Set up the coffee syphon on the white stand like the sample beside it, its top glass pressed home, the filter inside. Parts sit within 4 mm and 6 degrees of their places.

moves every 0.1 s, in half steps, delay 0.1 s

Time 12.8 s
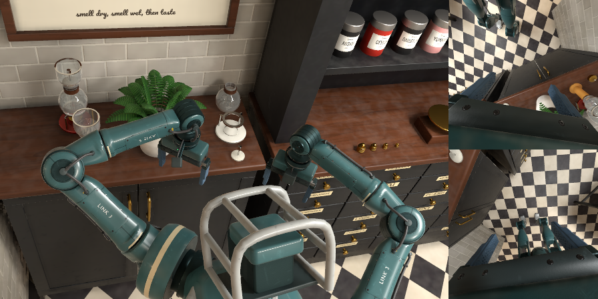C548 R577763444500600500590500457110e632718393 L504750442500600500410500543110e439707408

hold
B504500498
B514501494
B527501487
B541502481
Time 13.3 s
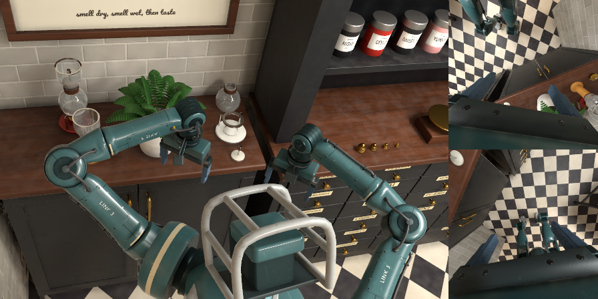C548 R579762446500600500590500456110e633718395 L506749445500600500410500544110e440707410

B552502476
B559502473
B563501470
B564501470
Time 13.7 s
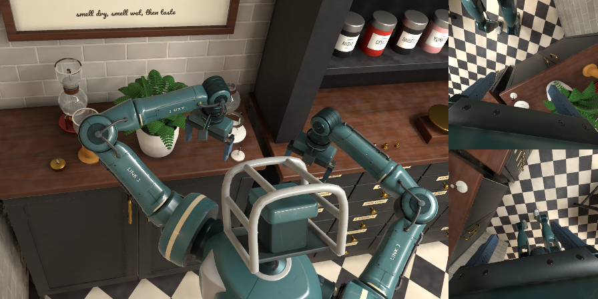C548 R596763464500600500586500449110e644718407 L523750468500600500414500551110e453707436

B561502471
B555502474
B547502477
B536501483
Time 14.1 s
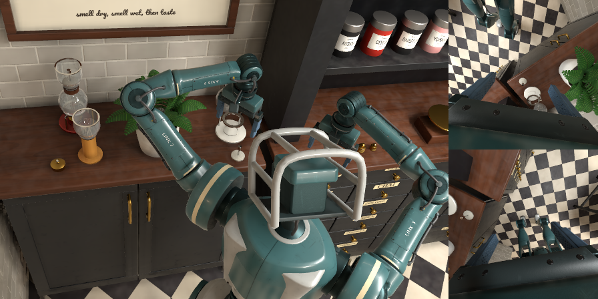C548 R616763482500600500582500442110e660718422 L544750493500600499418500558110e472707466

B523501489
B510500495
hold
hold
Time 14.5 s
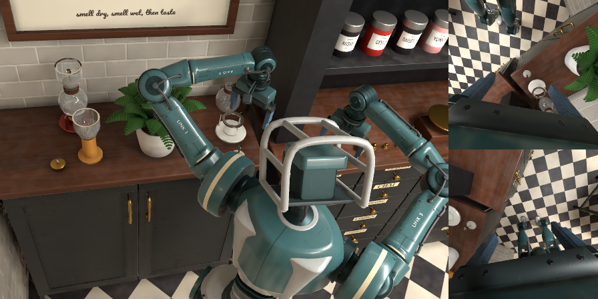C548 R624763488500600500580500440110e667718428 L552750500499600499420500560110e481707479

hold
hold
hold
hold
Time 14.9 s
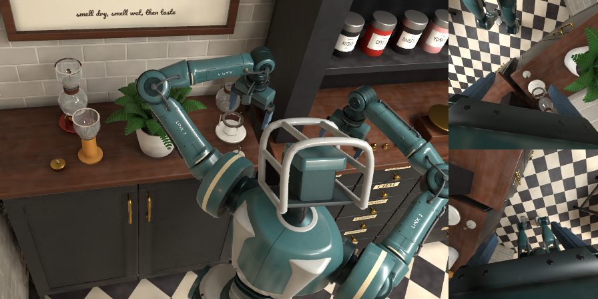C548 R623763487500600500580500440110e667718427 L551750500500600500420500560110e480707479

hold
L501516508500496500460
L504536517500490500460
L508562529500478500460
L509580540500468500460
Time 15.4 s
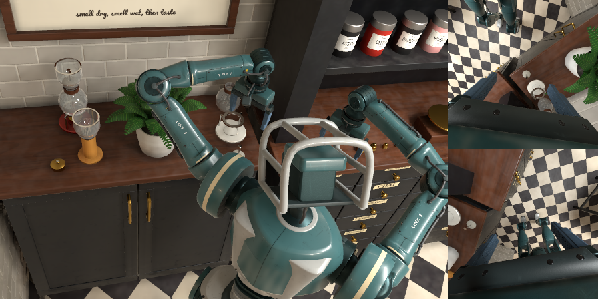C548 R623763487500600500580500440110e667718427 L552753501500600500418500557100e480708480

L510594546500458500460
L511600548502450500460
L511600550502446500463
L511600548502444498500e534496531
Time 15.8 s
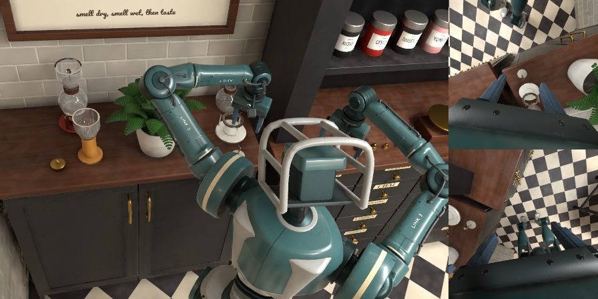C548 R623763488500600500580500440110e667718427 L554772510499600499405500531064e484710486

L511600550502446498500e542498534
L509600550502450498500e547504541
L510592546502458498500
L509578540502466500500
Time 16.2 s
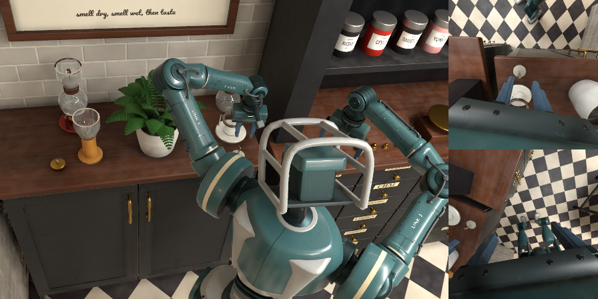C548 R623763487500600500580500440110e667718427 L556793521500600499400500492036e492710494

L506556529502478500500
L503534519502490498500
L503514508
hold
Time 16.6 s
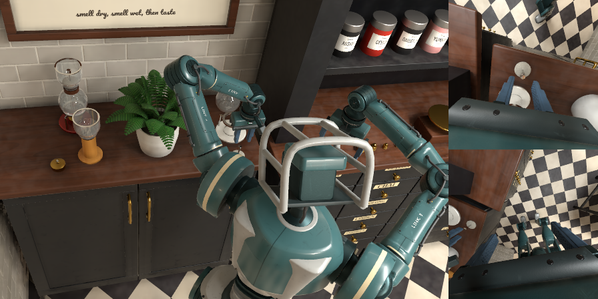C548 R623763488500600500580500440110e667718427 L557806527500600500403500475036e499712500

L500500500500500500500
L500500500
hold
hold
L500518500500500500492
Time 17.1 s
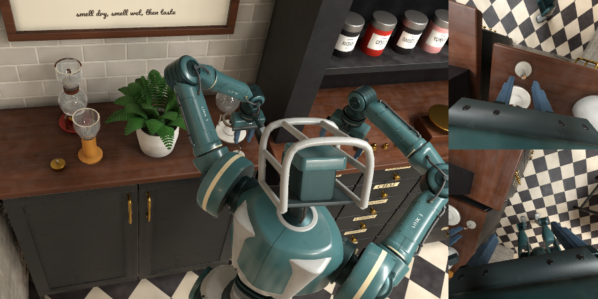C548 R623763487500600500580500440110e667718427 L558806527500600500403500475036e499712500

L500538502
L497552504
L497552504
L498542500
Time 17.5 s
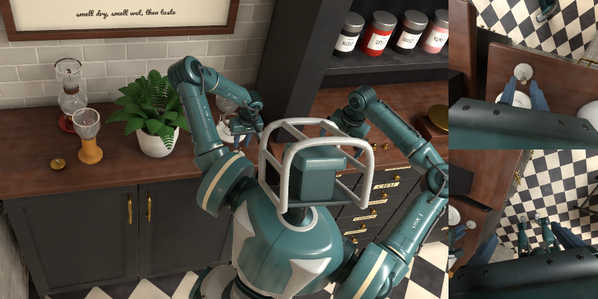C548 R623763488500600500580500440110e667718427 L557815528500600500403500475028e501715503

L500526500
L500512500
hold
hold
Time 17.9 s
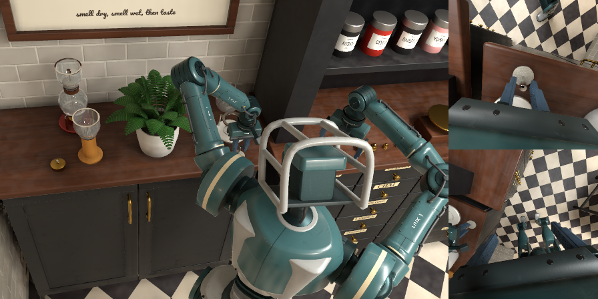C548 R623763487500600500580500440110e667718427 L557820528500600500403500475028e504717505

L500500500500498500472
hold
hold
hold
hold
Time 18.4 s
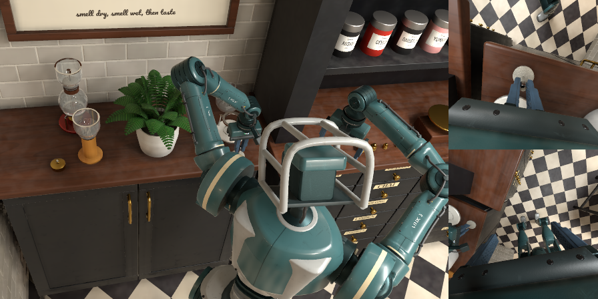C548 R623763487500600500580500440110e667718427 L557819528500600500403500474013e504717505

hold
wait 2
L500484500
L500468498
L497458494
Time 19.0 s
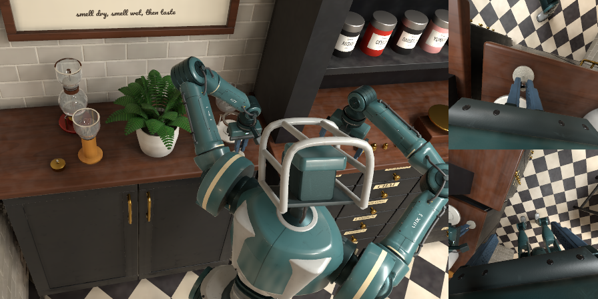C548 R623763488500600500580500440110e667718427 L557818528500600500403500474012e503716505

L490452484500498500500
L478436471500494500500
L468422457500490500500e444470442
L459412450500488500500e435472428
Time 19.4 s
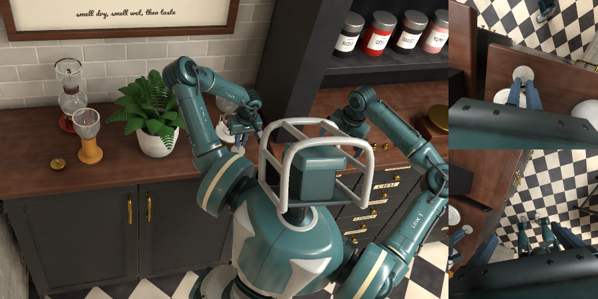C548 R623763488500600500580500440110e667718427 L555808524500600500404500472012e496713499

L453410447498488502500e432478420
L447410448498486502500e433486414
L442412452498486502500e438488409
L438414453498484502500e445490403
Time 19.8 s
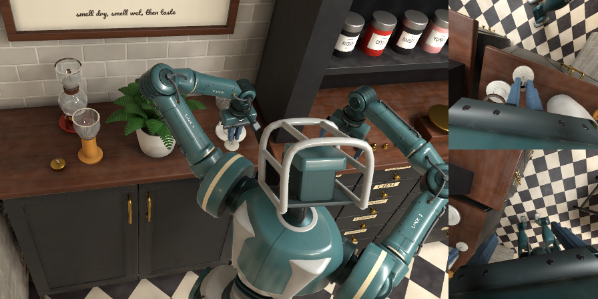C548 R623763487500600500580500440110e667718427 L545789514501600501407501464012e482708482

L432416454498484502500e452494396
L427418457500484502500e456504395
L423420461500482502500e452526408
L416424466498482502500e452546427
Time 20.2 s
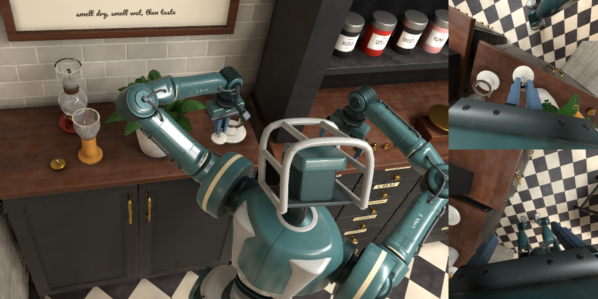C548 R623763487500600500580500440110e667718427 L531771504500600501411501454012e471708460

L409430469498482502500e459548434
L405438475498482502500e474534430
L400442480500484502500e488520428
L395450485500484502500e493516434
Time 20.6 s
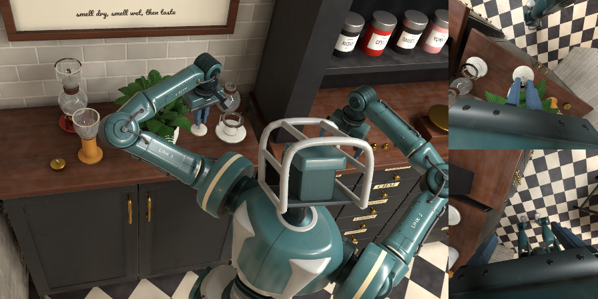C548 R623763488500600500580500440110e667718427 L513757498501600500418501443012e462717445

L390458491500484502500e495516449
L385468498498484502500e497514461
L382478506498484502500e498512473
L383490512500484502500
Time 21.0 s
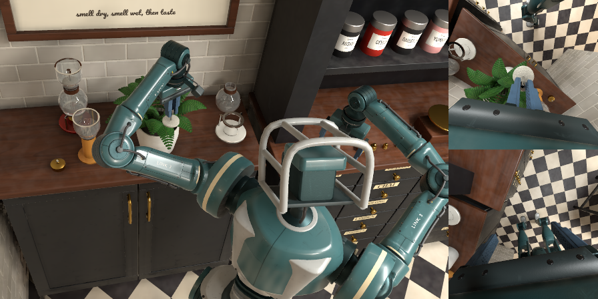C548 R623763487500600500580500440110e667718427 L491748496501600500425501434012e461721433

L385500516500486502500e499504490
L386512522500486502500
L387522529499486504500
L390532533499488504500
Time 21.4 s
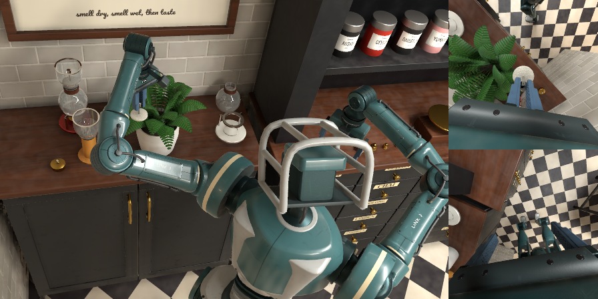C548 R623763487500600500580500440110e667718427 L467747500501600500432501427012e460723432

L394540536502490502500
L399548540502490502500
L403552541499490504500
L414554540499492504500
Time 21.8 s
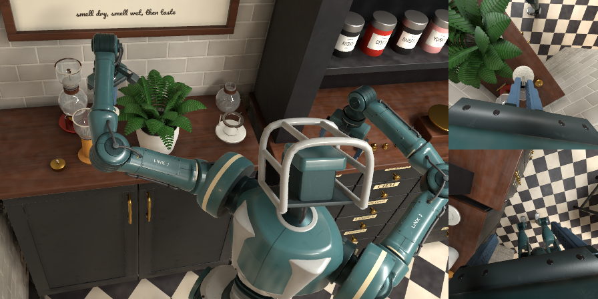C548 R623763487500600500580500440110e667718427 L445756507501600500438501422012e458727438

L426550536500494502500
L446538527
L465524517502498502500
hold
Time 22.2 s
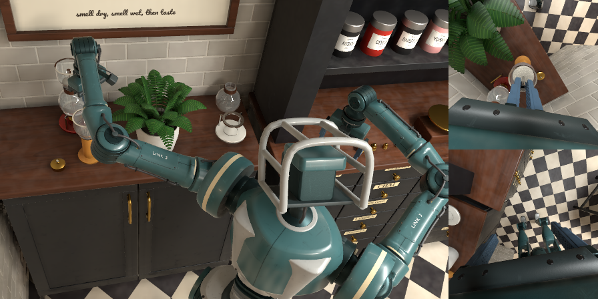C548 R623763488500600500580500440110e667718427 L431766515501600500441500419012e457730448

L496502501
hold
hold
hold
L492508503498498502500
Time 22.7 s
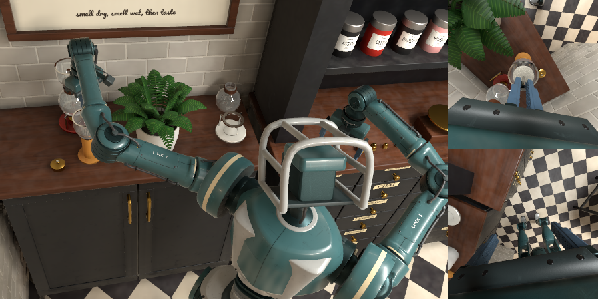C548 R623763487500600500580500440110e667718427 L429767516500600500442501419012e457731449

L485518506
L487532506
L493542505
L498552502
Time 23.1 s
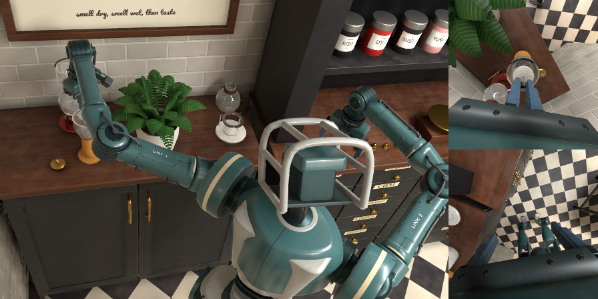C548 R623763488500600500580500440110e667718427 L426771517500600499442499418012e457732450

L498560500
L498558500
L500552500
L500538500
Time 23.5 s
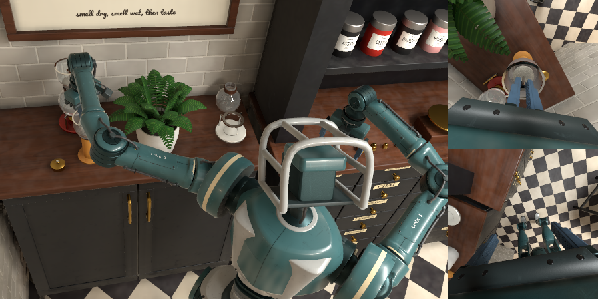C548 R623763487500600500580500440110e667718427 L426783517500600499442499418012e455736449

L500524500
L500516498
L500514500500500500510
L500508500
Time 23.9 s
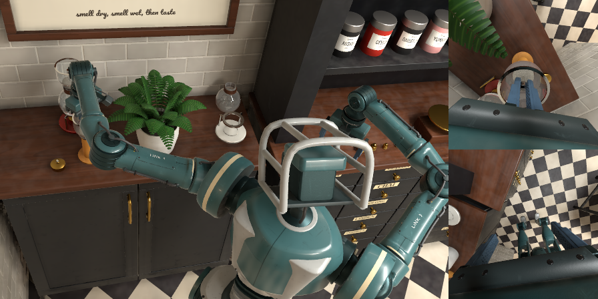C548 R623763487500600500580500440110e667718427 L426789517500600499443499418012e455738448

hold
hold
L500500500
hold
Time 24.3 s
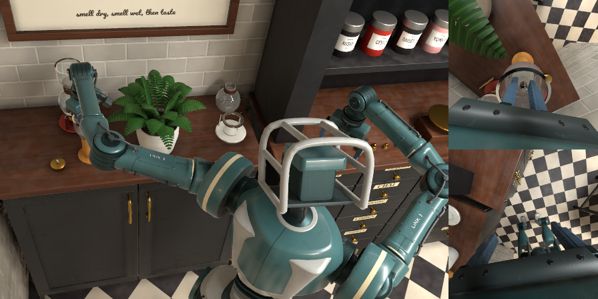C548 R623763487500600500580500440110e667718427 L426790517500600500443499418022e455738448

hold
L500486500
L500472500
L500454500
L500446500500500500514
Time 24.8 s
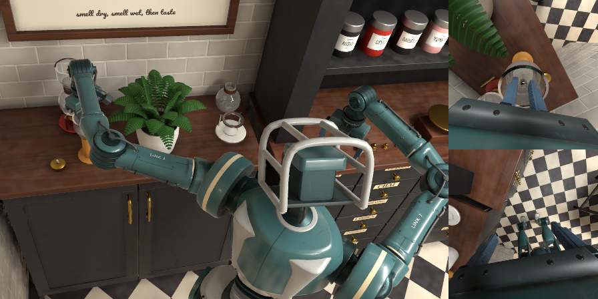C548 R623763487500600500580500440110e667718427 L426786517500600499442499418022e455737448

L500450500500496500500
L496464497500488500500
L487474492498472498500e503494506
L478482485499456496500e501498506
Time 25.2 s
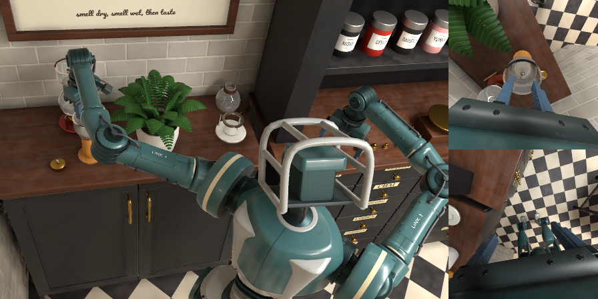C548 R623763487500600500580500440110e667718427 L425777516500600499448499415036e456733449

L470490482499444496500e501500506
L467496479499438496500
L467500479501436496500
L467506479501434496500
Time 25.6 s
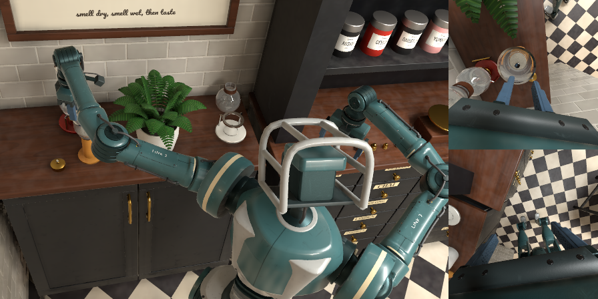C548 R623763487500600500580500440110e667718427 L419775513504600499487500401036e456733451

L467510479501434494500
L469516479501434494500
L468522481503436496500
L470526482503436496500
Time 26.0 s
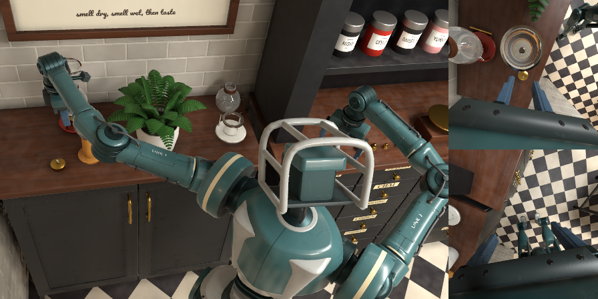C548 R623763488500600500580500440110e667718427 L412777508508600502535500406036e456734451

L472534482503434496500
L474542484504434499500
L478550487504434499500
L482560487504434499500
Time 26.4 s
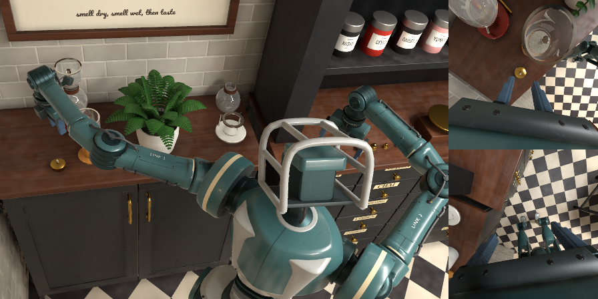C548 R623763488500600500580500440110e667718427 L406785505508599509574500433036e455737448

L484572488506436499500e493534463
L486582486506438499500e493544461
L490584488504446499500e496538471
L493578493504460501500e497528481
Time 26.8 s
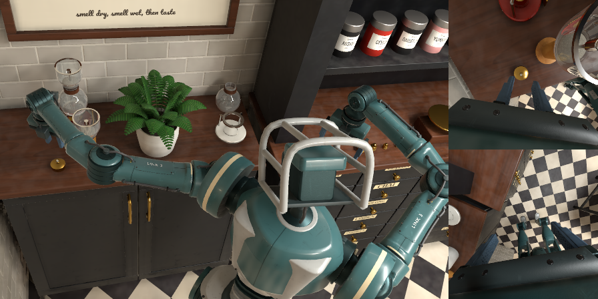C548 R623763487500600500580500440110e667718427 L403801502504599515596500474036e454744441

L497556495502476500500e500524486
L499532496502486500500e499518490
L498514498e501504496
hold
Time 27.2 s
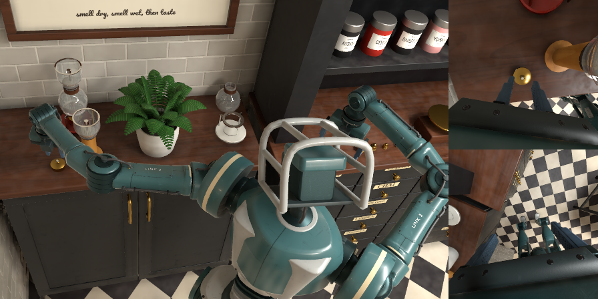C548 R623763487500600500580500440110e667718427 L402812501502598518600500491036e453750438

hold
hold
hold
L500514502498500500492
L499530504
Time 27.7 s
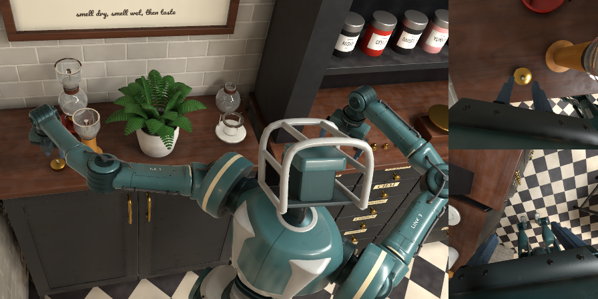C548 R623763487500600500580500440110e667718427 L402812501501598518600500490036e453749438

L499540506
L499540504
L500530502
L500520500
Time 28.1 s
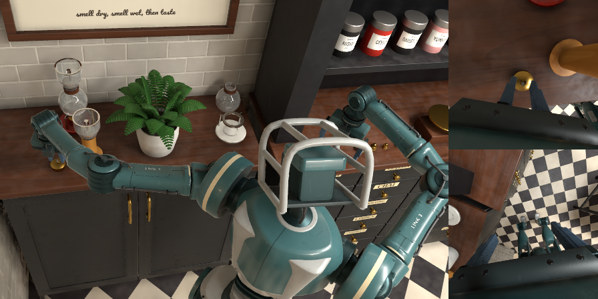C548 R623763487500600500580500440110e667718427 L402820502502599517600500491028e453753440

hold
hold
L500502502500500500472
hold
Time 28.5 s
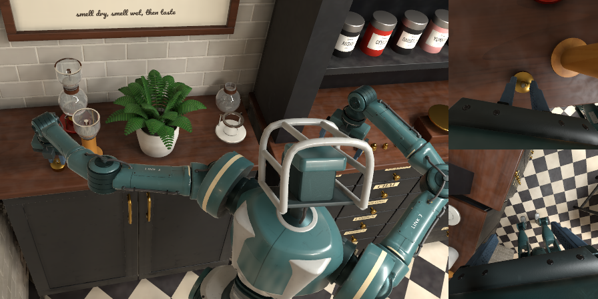C548 R623763487500600500580500440110e667718427 L402822502502599517600500491028e453754440

hold
hold
L500502500
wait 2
L500488500
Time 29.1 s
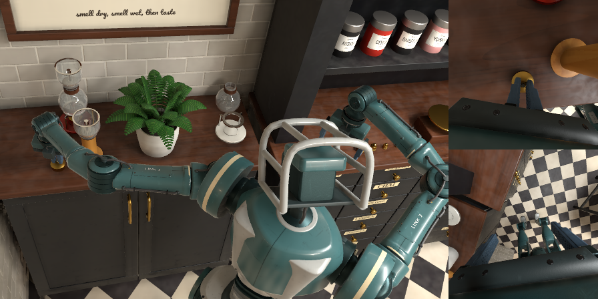C548 R623763487500600500580500440110e667718427 L402822502502599517600500491012e453754440

L500470500
L500442500500498500500
L502420500e503466490
L506402503500498500500e503460494
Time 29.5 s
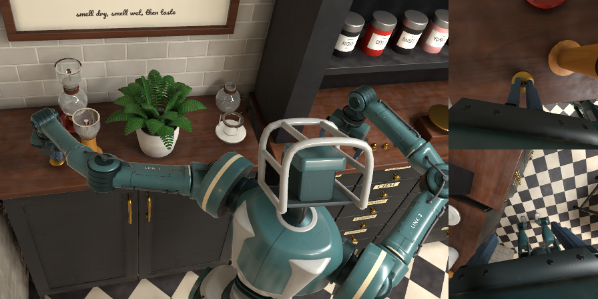C548 R623763488500600500580500440110e667718427 L402817502502599517600500491012e453750440

L508394503500496500500
L511392506500496500500
L515392508500496500500
L521392511500496498500
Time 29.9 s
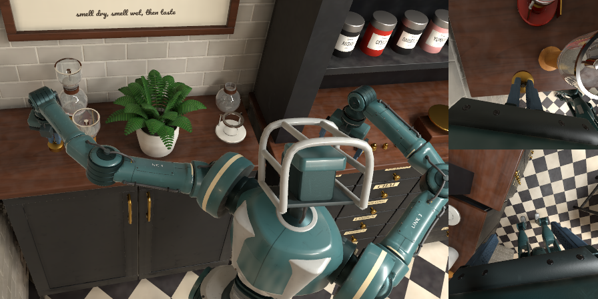C548 R623763487500600500580500440110e667718427 L404794503501599517600501493012e454740439

L525394512500496498500
L532396517500494500500
L540400520500494500500
L551404523502496500500
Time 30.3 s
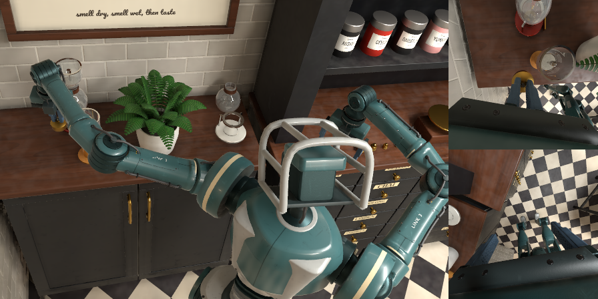C548 R623763487500600500580500440110e667718427 L409771505500599517600500497012e457729440

L557410526502496500500e515460506
L565416529500494500500
L570424532500494498500
L578432535500496498500
